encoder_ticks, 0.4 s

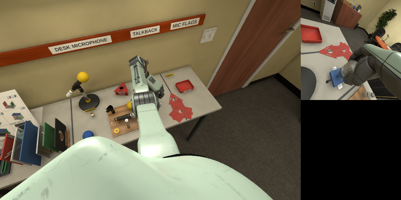R joints -56 52 33 -29 -109 127, 509 454 147, 0 0 -100, 27 -96 0, 51, tips 20 20 149, 31 89 150, 8 91 150, -13 48 80. Torso joints 806. Base. Head 46 55. Camera 80 52 915, 39 41 -82, 72 -69 0
1406,2644,2419,1718,809,3491,51,20,20,149,31,89,150,8,91,150,-13,48,80,806,0,0,2048,2575,2678

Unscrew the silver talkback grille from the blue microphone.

1392,2532,2639,1647,820,3268,33,22,45,144,30,76,148,8,77,146,-13,48,76,806,0,0,2048,2575,2678
